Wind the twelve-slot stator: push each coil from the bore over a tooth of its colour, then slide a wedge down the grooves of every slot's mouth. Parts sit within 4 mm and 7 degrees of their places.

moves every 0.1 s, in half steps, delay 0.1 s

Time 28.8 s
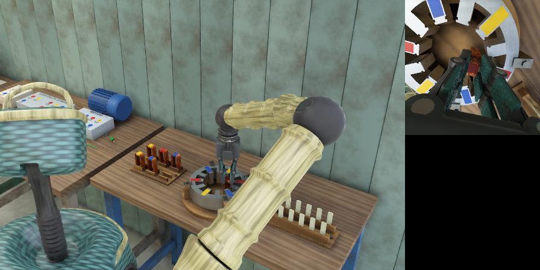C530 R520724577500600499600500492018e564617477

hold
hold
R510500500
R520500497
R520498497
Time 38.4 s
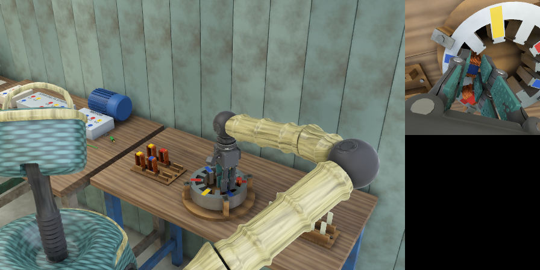C530 R518724566501600500458500591018e585641469

R506500485496500498500
R504498489496500498500
R502498493495500496500
R500498497
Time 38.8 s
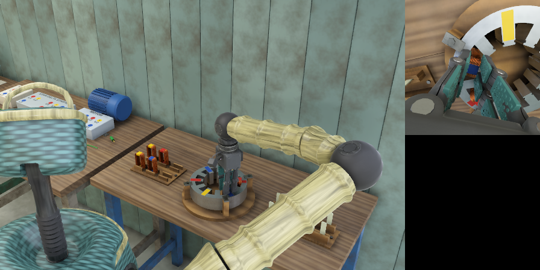C530 R520724563502600498458503591018e586640468

hold
hold
R500500497499500498513
hold
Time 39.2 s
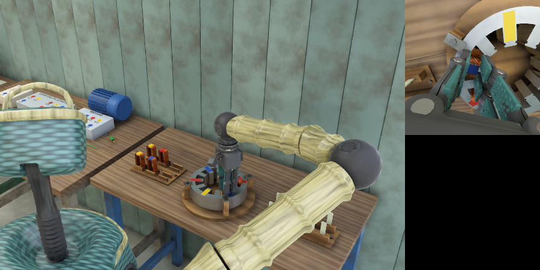C530 R520724562502600497458504590018e585640468

hold
hold
R498492501
R498482501
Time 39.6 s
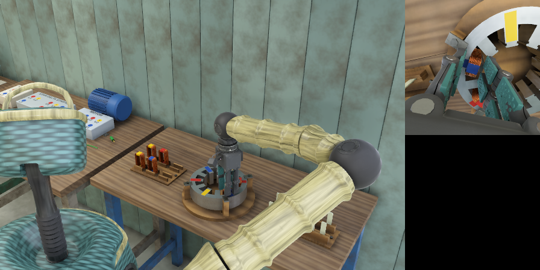C530 R520724562503600496458505590031e585640468

R489468506500504500500e496492501
R475456516500512500500
R455460534500522500500
R433474551502528499500
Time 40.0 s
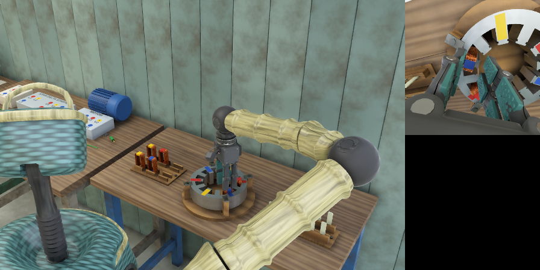C530 R518718564503600496461505592031e583637469

R420490560503532500500e440478570
R417498563503532500500e437484573
R420502560503532500500e433484571
R417500560503534500500e431486567
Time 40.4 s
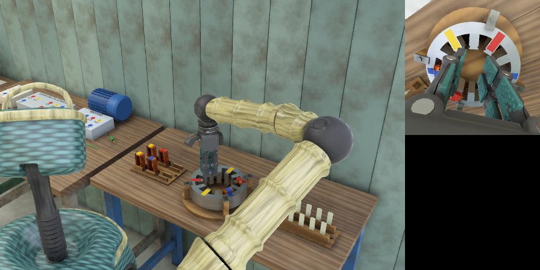C530 R502714576502600496484504599031e570631484

R416498561503534500500e429490566
R419500561503532500500
R421500562503532500500
R419500561503532500500
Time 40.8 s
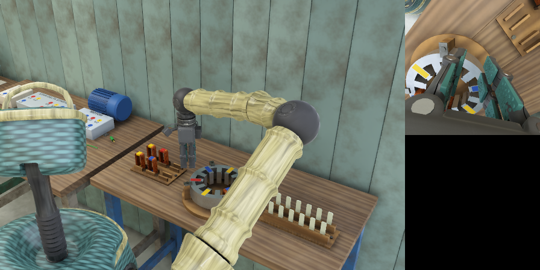C530 R484714590502600497510503600031e554628499

R419500561503532500500e421502555
R419500561503532500500e422508553
R422502559503532500500e422508549
R427506555503534500500e422508543
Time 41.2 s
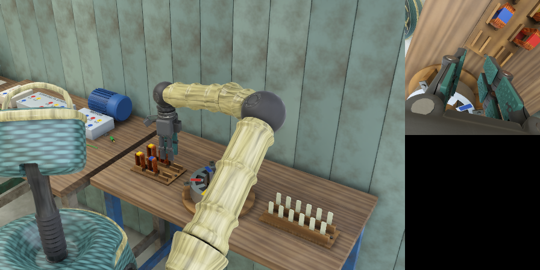C530 R466714604501600498534502594031e535628512

R438512547503530500500e432512536
R452520536503524500500
R472524523503516500500
R487520510
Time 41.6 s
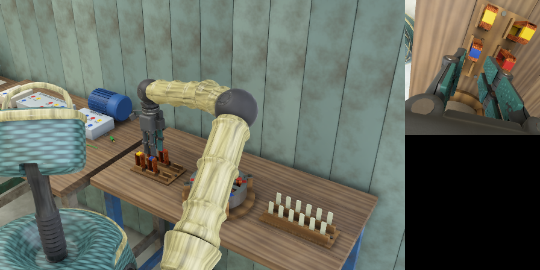C530 R452717615501600499554501584031e519631521

R497512502
hold
hold
hold
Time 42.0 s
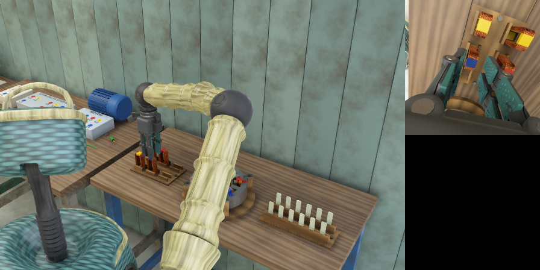C530 R450720616500600499557500582031e518632522

R500508497
R500516497500502500500
R499522498
R497522500
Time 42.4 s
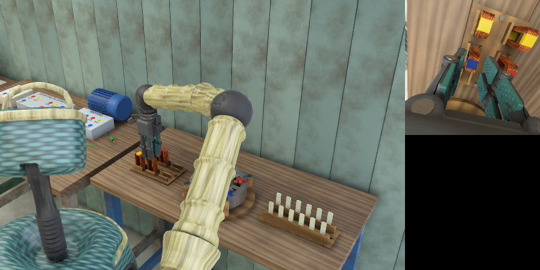C530 R451722616500600499557500582031e518633522

R499518498
R500512500
hold
hold
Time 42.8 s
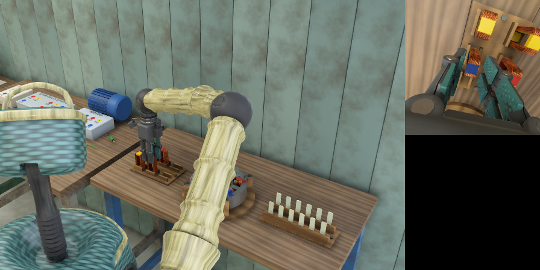C530 R450726616500600499557500582031e517634523

hold
R499498498500500500469
hold
hold
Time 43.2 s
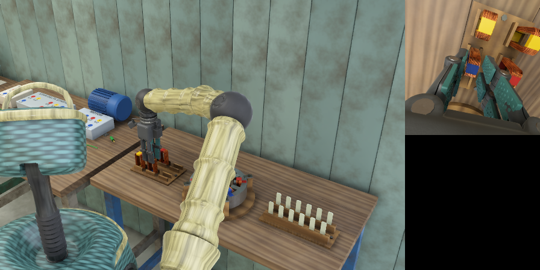C530 R450726616500600499557500582018e517634523

R500500500
R500494500
R500482500e505496496
R502458499500496500500e508490491
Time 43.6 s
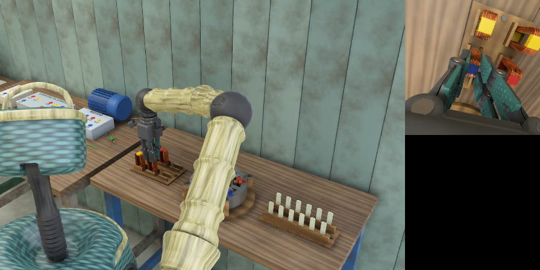C530 R450725616500600499557500582018e517634523

R506432495500488500500e508476484
R522420489500478500500e522470473
R543420478500472500500e545468464
R566436465500468500500e565474456
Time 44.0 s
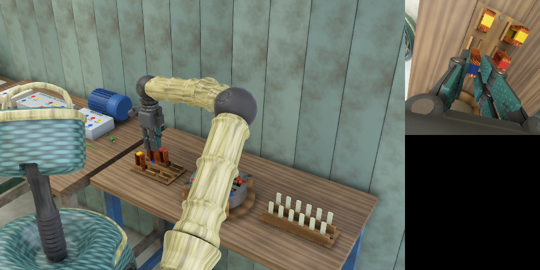C530 R454711614500600500547500588018e520629519

R580454457500466500500e578482451
R587472452500468500500e583492450
R590482453499468498500e583498447
R591490451497466500500e583504447
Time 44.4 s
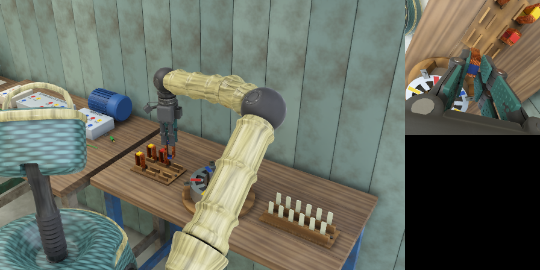C530 R474701603501600501520499598018e542625505

R591496451497466500500e580508447
R591500451500468500500e578510444
R590500453500468500500e577514442
R588498454499468498500e571518444
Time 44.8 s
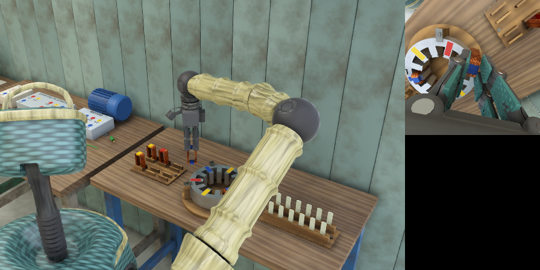C530 R494701592500600501495499600018e559627493

R582500456499466498500
R566512465499466498500
R543534478499468498500
R523560488499470498500e528536494
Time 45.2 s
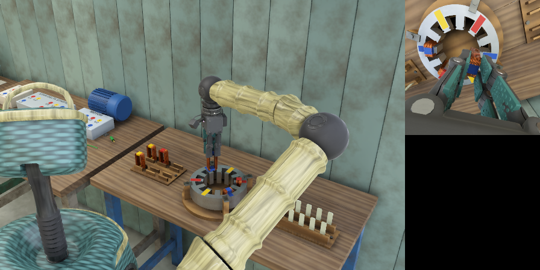C530 R508703585501600501472500596018e569630484

R509578496500476500500e520542507
R500580503500484500500e509536516
R493566510e498528524
R489542516
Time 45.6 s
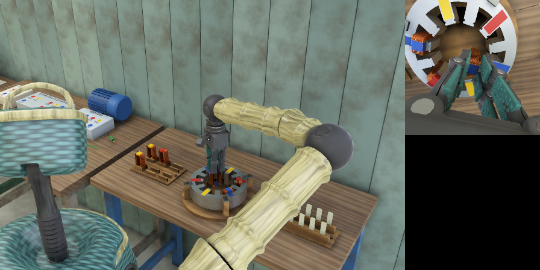C530 R510720584501600500457500590018e574639485

R489522516
R496506511
R498500504
hold
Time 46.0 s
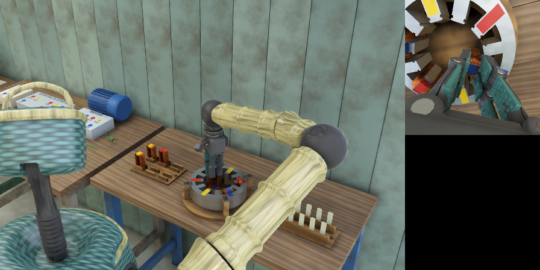C530 R509724587501600500458500591018e572641489

hold
hold
R495498504
R493498508
R493500508
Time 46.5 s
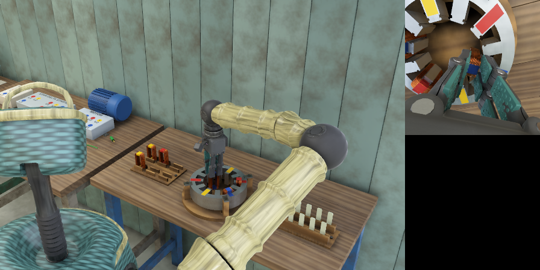C530 R508724587501600500458500591018e572641489

R493500508
R494498509
R492498513
R492498516501500502500
